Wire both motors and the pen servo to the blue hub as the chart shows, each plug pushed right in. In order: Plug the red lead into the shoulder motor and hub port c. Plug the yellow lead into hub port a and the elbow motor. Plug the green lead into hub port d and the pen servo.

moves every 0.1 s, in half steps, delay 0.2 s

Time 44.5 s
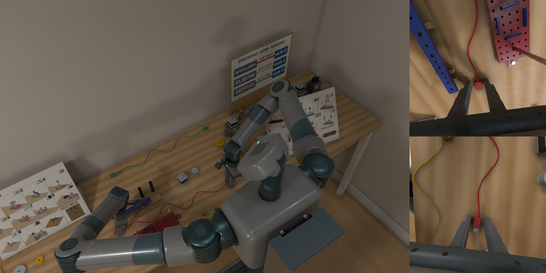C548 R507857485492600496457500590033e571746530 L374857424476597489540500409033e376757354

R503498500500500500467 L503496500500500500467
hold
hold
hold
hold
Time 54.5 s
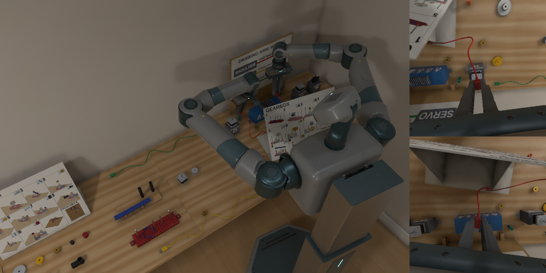C548 R579814595503600494408500461016e656734570 L524813560483596522419500441016e468739494

R502628494500476500500 L504630495500510500500
R501616496500482500500 L502618497
R501598498 L501600496
R500584497502494501500 L501584496
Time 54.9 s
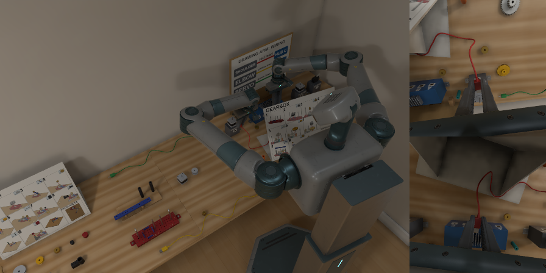C548 R579832594504600494414500450016e655745571 L525832559484596523417499445016e469752494

R500564497 L501564496
R500548497 L501548498501502498500
R500528497 L500530500e504518501
R500516497
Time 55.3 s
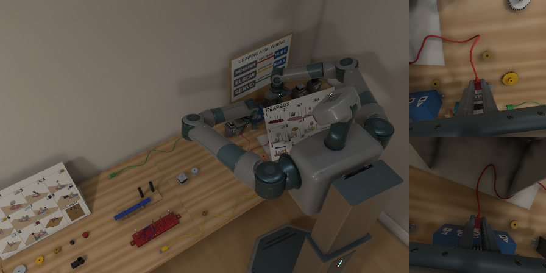C548 R579846594504600494415500447016e653752571 L525845559485596523416500446016e470760494

L500506497
hold
R501498498
hold
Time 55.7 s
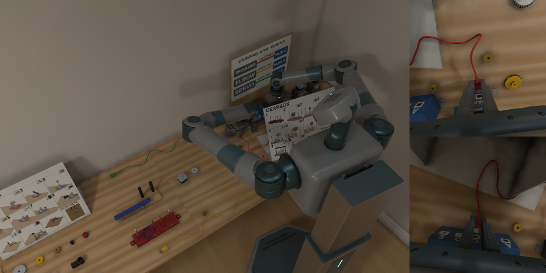C548 R579849594503600494416500446016e653753571 L525848559485596523415500447016e470761494

hold
L500498500502500501500
R499498502 L498498503
R498498503 L497498508
R495498506 L494498511
R494498508 L494498511
R493498509 L493498512
